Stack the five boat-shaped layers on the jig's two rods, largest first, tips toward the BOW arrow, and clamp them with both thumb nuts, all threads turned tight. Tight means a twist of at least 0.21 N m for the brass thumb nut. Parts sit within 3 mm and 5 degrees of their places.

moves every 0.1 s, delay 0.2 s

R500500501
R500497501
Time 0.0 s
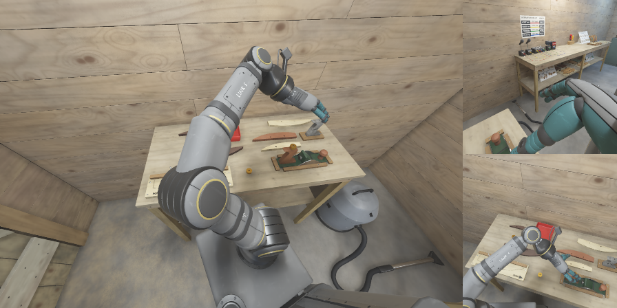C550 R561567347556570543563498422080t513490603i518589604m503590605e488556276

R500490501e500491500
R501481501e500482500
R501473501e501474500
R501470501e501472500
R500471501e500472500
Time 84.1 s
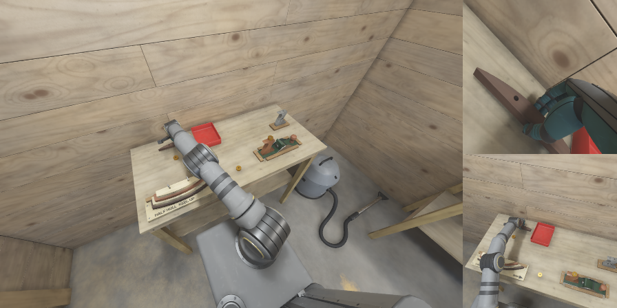C550 R422656403500600499455501589021t513521604i518554605m503555605e480590318

R506434484500480500500t500511498
R508450478500473499500
R510468474500469500500
R510484472500466500500i500495499
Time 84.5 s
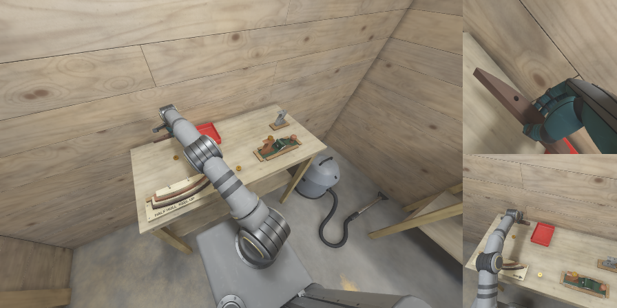C550 R424635399500600500440500580021t513520605i518554605m503555605e486577316

R510492471500465500500
R510497471500464500500
R510499471499464500500
R511500471499464500500
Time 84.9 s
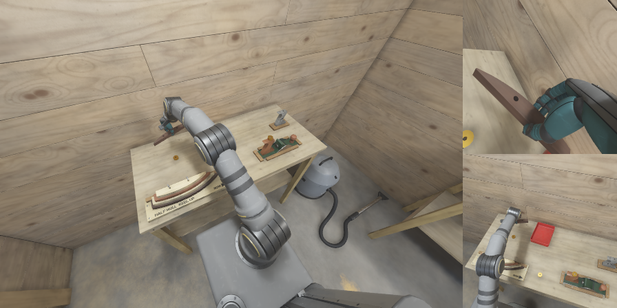C550 R426631391501600501418500557021t513521605i518555605m503555605e495569316

R511500471499465500500
R510500471499465500500
R510500471499465500500e510500505
R510500471499464500500e507502505
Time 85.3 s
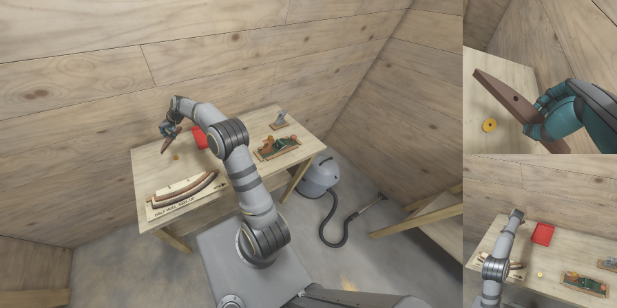C550 R430631381501600501401501517021t513521605i518555605m503555605e502567318

R511500471499464500500
R511500471499465500500
R511500471499465500500
R511501471499465500500
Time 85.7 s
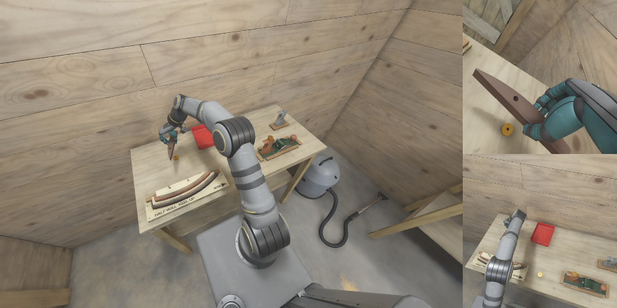C550 R432630372501600501402501483021t513521605i518555605m503555605e504567319

R510500471499465500500
R510500471499465500500
R510500471499465500500
R510500471499464499500
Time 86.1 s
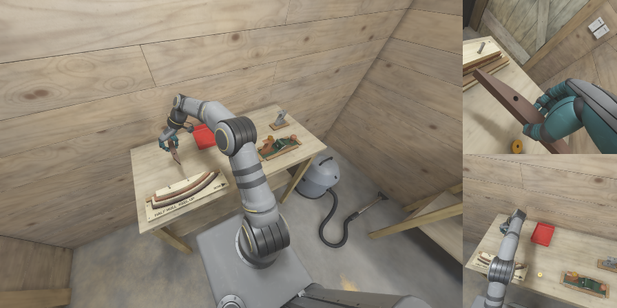C550 R436630362500600501418501443021t513521605i518555605m503555605e505568320

R510500471499464499500
R511500471500465499500
R511500471499465500500
R510500471499465500500
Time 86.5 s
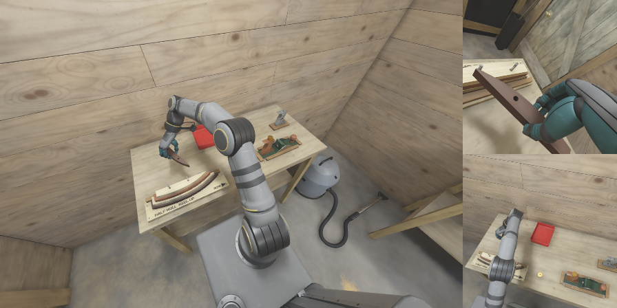C550 R439631353500600501446501416021t513521605i518555605m503555605e503569321

R510500471499465500500
R510500471500465499500
R511499471500465499500
R510499471500465499500
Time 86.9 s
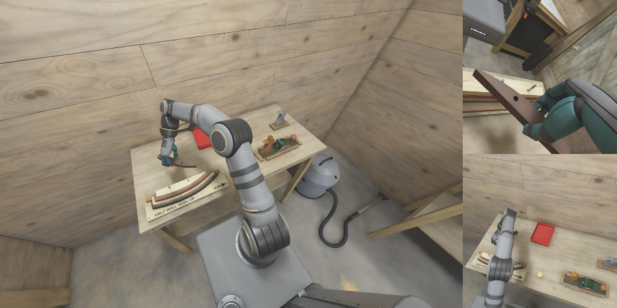C550 R441631345500600500477500403021t513521605i518555605m503555605e501568319

R510499472500465500500
R510499471500465500500
R510499474500468500500
R508499478500473499500
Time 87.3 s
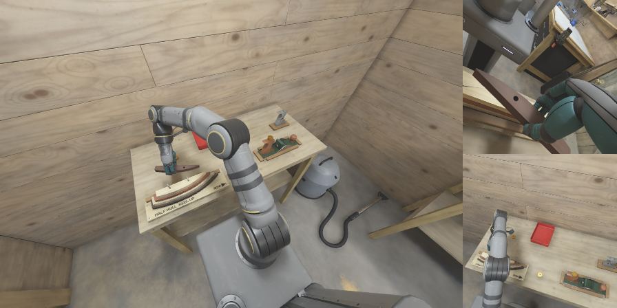C550 R444631335500600501515501401021t513521605i518555605m503555605e500566316

R506499485499481499500
hold
R502499497
R501500499500499500500
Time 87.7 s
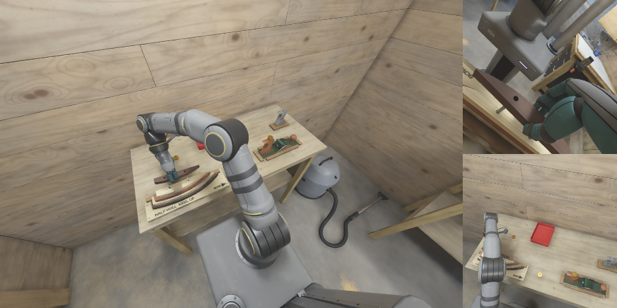C550 R447631329500600500543500410021t513521605i518555605m503555605e499565314

R501500500
hold
R501500501t500512497i499493498m501494498
R501505501500499500500t500517495i499490497m501493497
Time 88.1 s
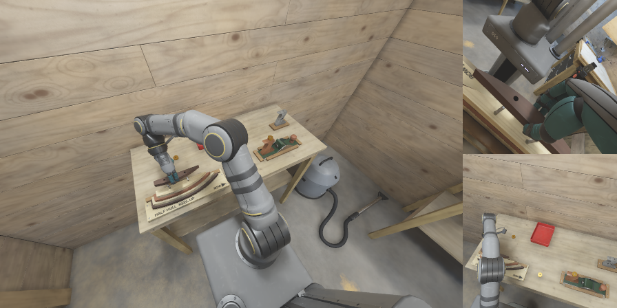C550 R447631328500600500545500411021t513521605i518555605m503555605e499565314

R501510501501498500500t500518495i499489497
R501512501t501519494m500492497
R501510501
R501506500500499500500
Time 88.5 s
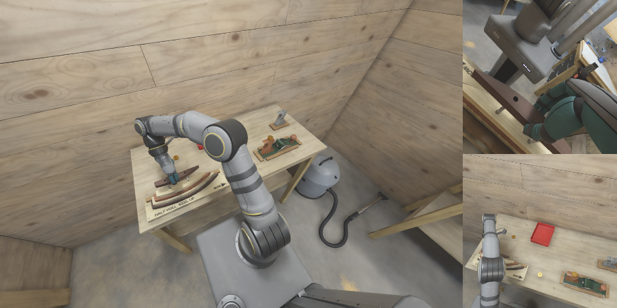C550 R447633328501600501546501411020t512521604i517554605m504555605e498565314

hold
hold
hold
hold
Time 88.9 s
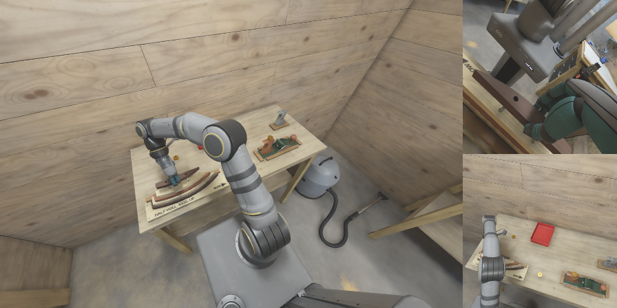C550 R447635328501600501547500412020t512521604i517554605m504555605e498565315

R500500501
R500501501500501500500
R500502501
R500503501
R501504501
R501505501
R501506500
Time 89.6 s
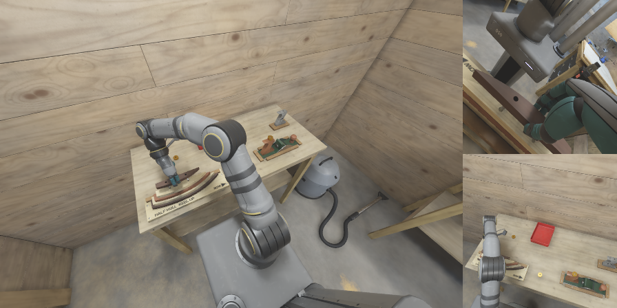C550 R447636328501600501546500411020t512521604i517554605m504555605e498566315

R500506500
R500507500
R500507500
R501507501
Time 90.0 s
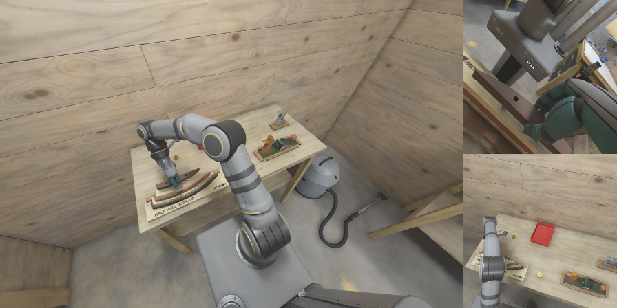C550 R447638328501600501546501411020t512521604i517554605m504555605e497567315

R501506501
R501506501
R501506500
R501505500
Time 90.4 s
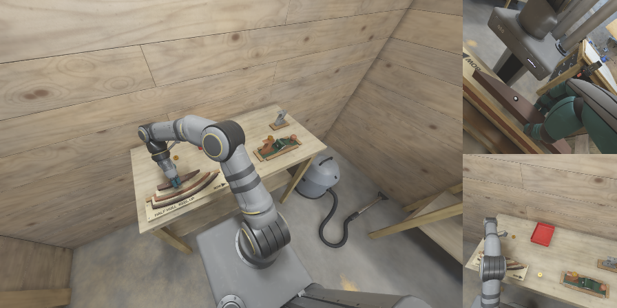C550 R447640328501600501546500411020t512521604i517554605m504555605e497567316

R500505500
R500505500
R500506501
R501505501
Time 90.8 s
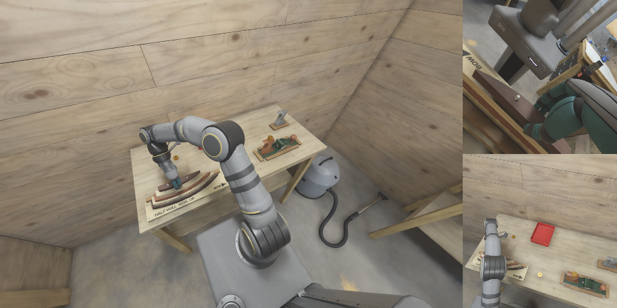C550 R447642328501600501546500411020t512521604i517554605m504555605e497568316

R501504501
hold
hold
hold
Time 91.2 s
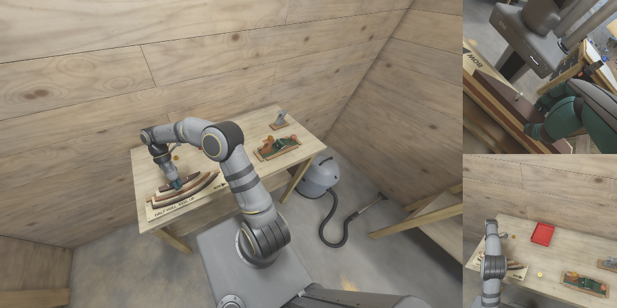C550 R447644328501600501546500411020t513521604i517554605m504555605e497568317

Rt501513497i500491497m500493498
Rt500505499i500497499m500498499
Rt500499500i500501500m500501500
Rt500499500i500502500
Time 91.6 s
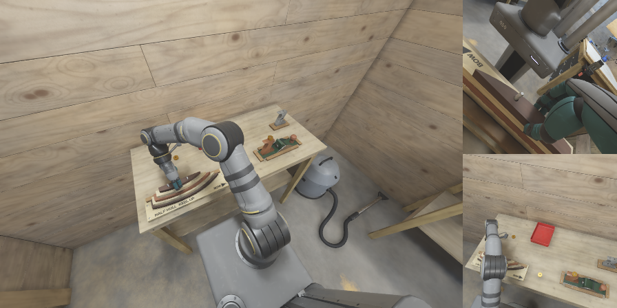C550 R447644328501600501546500411022t512520605i517555605m504555605e497568317

Rt500498500i500502500m500502500
Rt500498500i500502500m500502500
Rt500495500i500506500m500507500
Rt500495500i500507500m500507500
hold
Rt500499500
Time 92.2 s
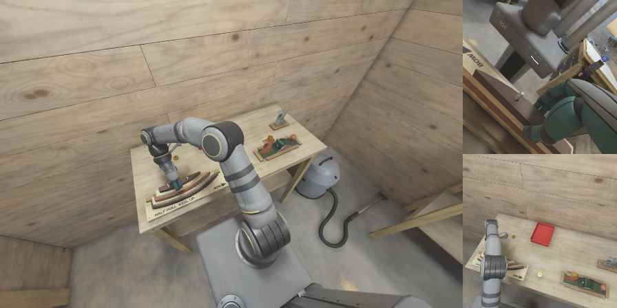C550 R447644328501600501546501411030t512517605i517560606m504560606e497569317

hold
hold
R501497500
R501486500
R505475502501502501500
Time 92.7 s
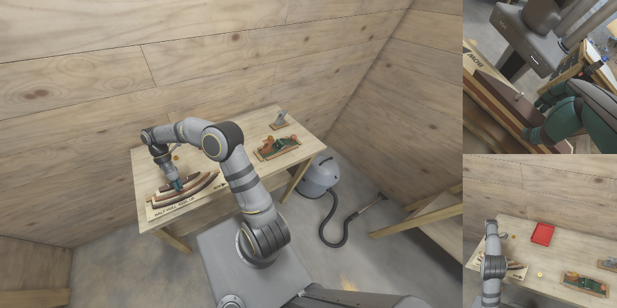C550 R447643328501600501546500411037t512515605i517564605m504564606e497568317

R523475513503513505500
R544483524506524510500
R560493532511532515500e555457468
R566498534515535519500t500498500i500502500m500502500
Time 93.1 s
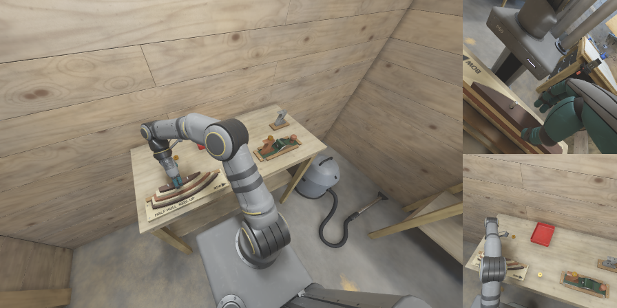C550 R454637333495600505532506406037t512515605i517564605m504564606e503562314

R567500534517536520500t500497500i500503500m500503500
R568500535516537518500
R570500538509539512500
R571500540501540505500
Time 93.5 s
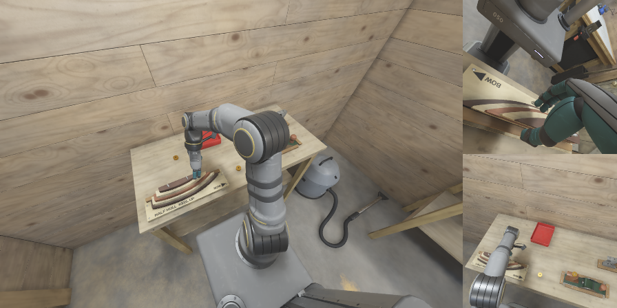C550 R474636344481594527490526404042t512512605i517566605m504567606e519550300

R568499541490539499500
R564500541481537495500
R559508539475534494500
R554519536473531494500
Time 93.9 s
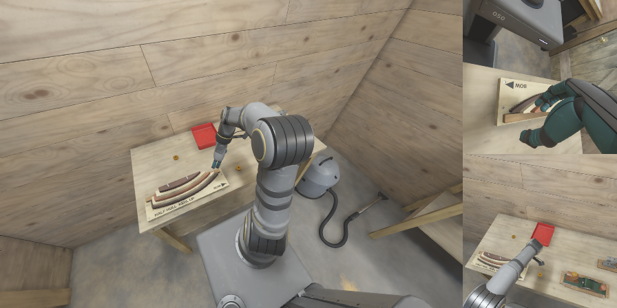C550 R496636357492597523451517415042t512512605i517567605m504567606e525550300

R539531526478522495500
R523536515486513497500
R509529506493505498500
hold
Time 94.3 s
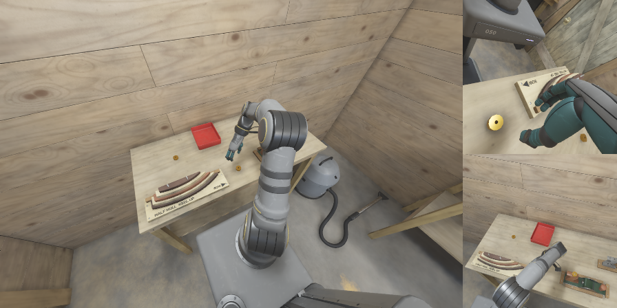C551 R508644363500600502432501426042t512512605i517567605m504567606e530560315

hold
hold
hold
hold
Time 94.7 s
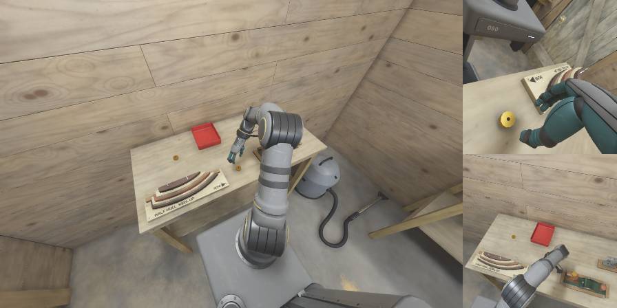C550 R509648364501600500431500427042t512512605i517567605m504567606e531562318

hold
R503508495
R506518491
R508529489500501501500
R507534490
R505532493
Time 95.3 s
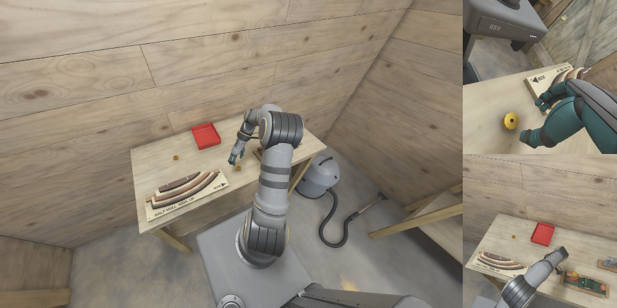C550 R510652362500600500431500427042t512512605i517567605m504567606e531562318

R502527497t501504500i500497500m500497500
R501520499t501506500i500495500m500495500
R500514500i500495500m500495500
R500508500t500505500i500495500m500494500
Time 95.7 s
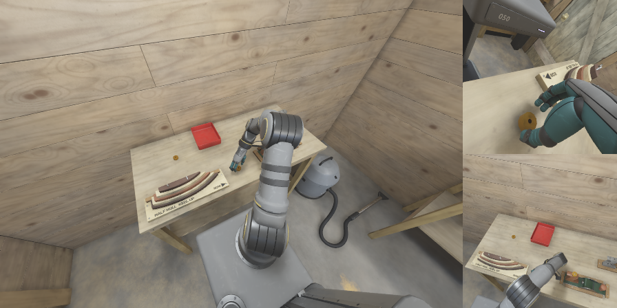C550 R511663360500600500431500428035t513515605i517564606m504564606e533565321

Rt500504500i500494500m500494500
Rt500504500i500494500m500494500
Rt500504500i500494500m500494500
R500500500t500505500i500494500m500494500
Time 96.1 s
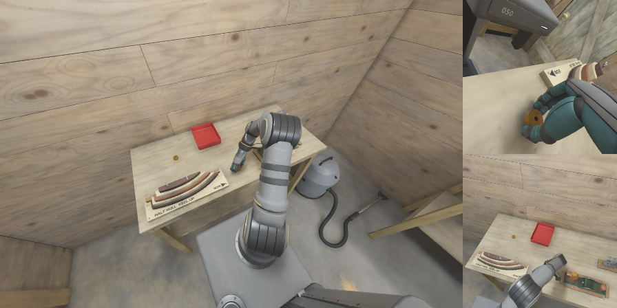C550 R511664360500600500431500428026t513519605i517558606m504558606e533566322

Rt500501500i500499500m500499500
Rt500505499i500496499m500499499
Rt501510497i500494498m500497498
Rt501514496i500492497m500496498
hold
Ri499491498m500495499
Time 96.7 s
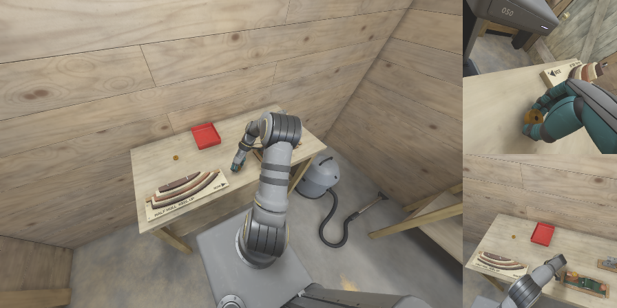C550 R511664360500600500431500428021t513521605i518555606m503555605e533566322

Ri499491498
R500493501t501511498
R500482501i500492498
R498464502502500500500t500510498
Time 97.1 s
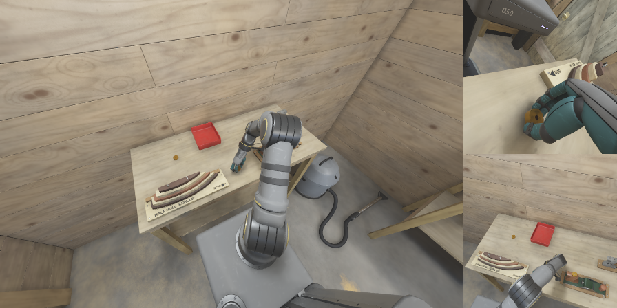C550 R511664360500600500431500428021t513522604i517555606m503555606e533566322

R495445502506500501500i500493498m501497499
R488434500513500503500t500510498
R478430498520501505500
R464437492524501509500i499494498
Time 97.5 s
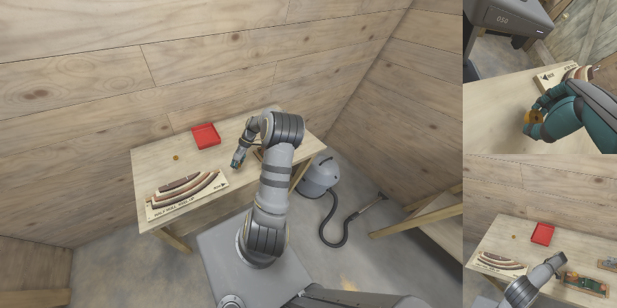C551 R510653361499600504431502428021t513521605i518555606m503555606e532559314

R451448486525502512500
R441463480519502514500t501510498
R434477476510502513500
R431488474502501512500
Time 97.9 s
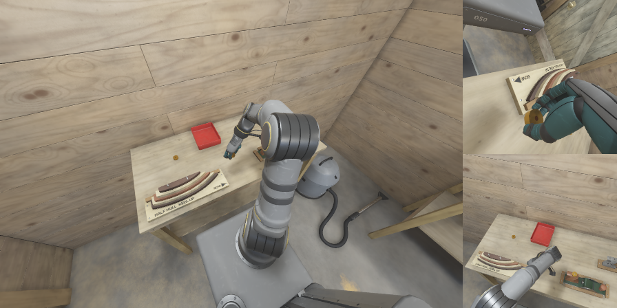C550 R499633359490595529429514431021t512521605i517555605m504555606e526548294

R429495472497501511500
R429498470493501509500
R430499467490501506500
R432499463486502501500
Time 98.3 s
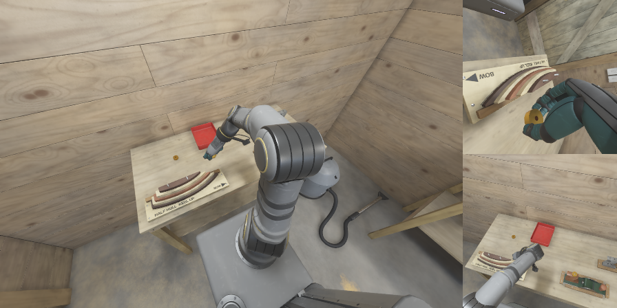C550 R474628350478592532426506433021t513521605i517555605m504555606e523546288

R434499459482502494500
R436499455479503488500
R438499452479503483500
R447504456483503483500
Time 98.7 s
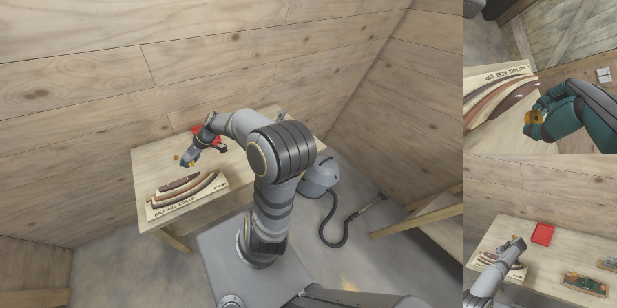C550 R455628339480596520425498434021t513521605i517555605m504555606e519547292

R460512466488502487500
R476516479494502492500
R488512490497501497500
R496506497t502510498
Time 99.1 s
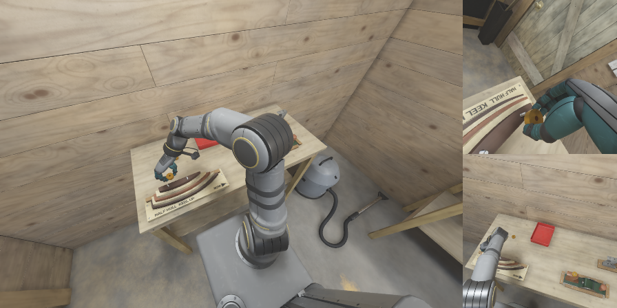C550 R440630325498600502423500436021t513521605i517555605m504555606e514551299

hold
hold
hold
R500502502
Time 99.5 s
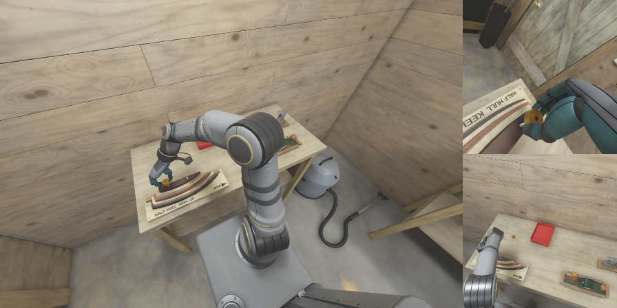C550 R438633323500600501422500437021t513521605i517555605m504555606e513551300

R499504502
R499504503
R500503502
hold
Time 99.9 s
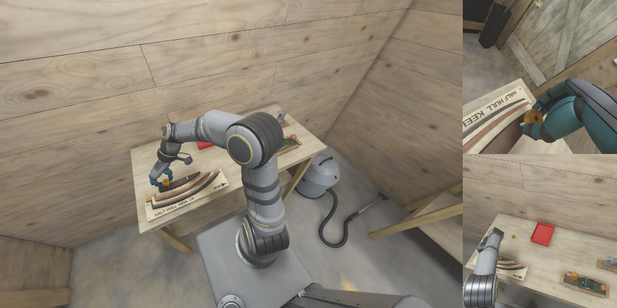C550 R437634324499600500422500437021t513521605i517555605m504555606e512552301

hold
hold
hold
hold
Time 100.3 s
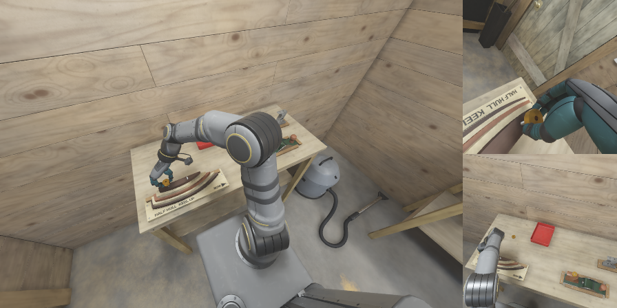C550 R437634324499600501422500437021t513521605i517555605m504555606e512552301

R500500500
R500501500
R500503500
R500504501
R501504501
hold
R501501500
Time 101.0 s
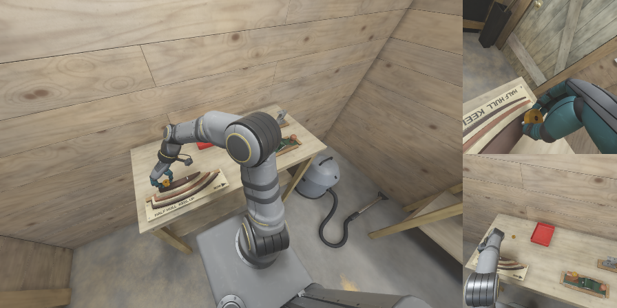C550 R437636324499600501422500437021t513521605i517555605m504555606e512552302

hold
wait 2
R500499500
hold
R499499500
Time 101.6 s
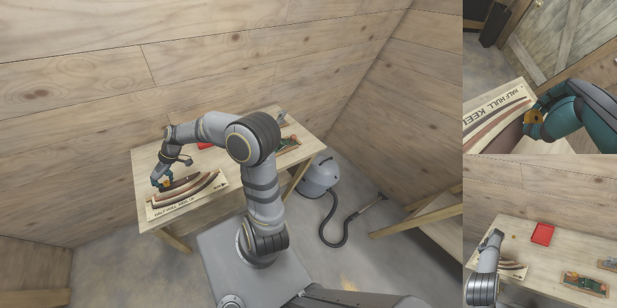C550 R437636324499600500422500437021t513521605i517555605m504555606e512552302

hold
R500499501
R501499501
R502500501
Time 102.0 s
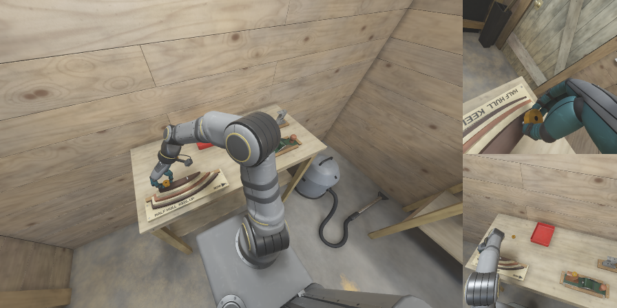C550 R437636324499600501422500437021t514521605i517555605m504555606e512552302

hold
R502500500t500510498i500495499m500496498
hold
hold
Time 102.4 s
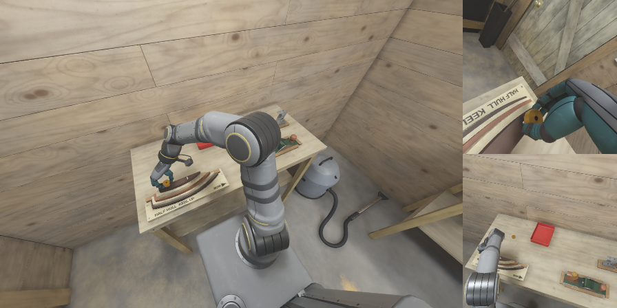C550 R437636324499600501422500437021t514521605i517555605m504554605e512552302

R500500501
R500501501
hold
hold
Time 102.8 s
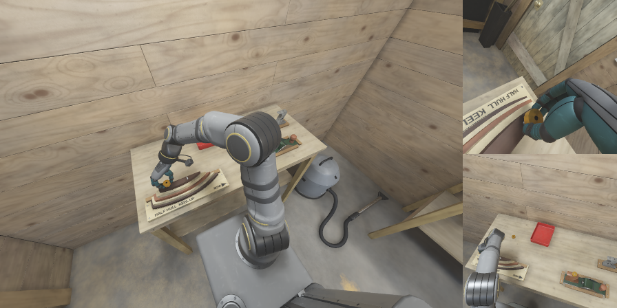C550 R437636324499600500422500437021t513521605i518555606m504554605e512552302

R500500500
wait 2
R501501501t500513497i500492498
R501503501t500514496
R501504501
